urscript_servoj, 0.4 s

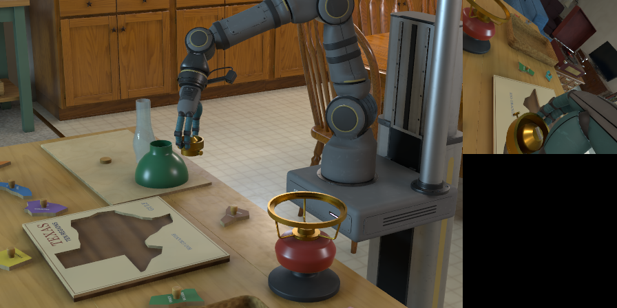R joints 56 7 38 106 35 55 -80, 466 -43 188, 0 -1 -100, 72 70 0, 51, tips 13 5 105, 18 69 105, 3 68 105. Torso joints 482. Base. Camera 1151 1360 720, -46 -82 -34, -87 49 1
servoj([0.9704, 0.1207, 0.6569, 1.8534, 0.6051, 0.9592, -1.3973])
rq_move(94)
set_thumb([0.013, 0.005, 0.105])
set_index([0.018, 0.069, 0.105])
set_middle([0.003, 0.068, 0.105])
set_torso([0.482])
set_base([0.000, 0.000, 0.0000])

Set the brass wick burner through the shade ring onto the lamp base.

servoj([0.7834, 0.2050, 0.8368, 1.7481, 0.5192, 1.1498, -1.5334])
rq_move(140)
set_thumb([0.014, 0.024, 0.103])
set_index([0.017, 0.057, 0.104])
set_middle([0.003, 0.061, 0.103])
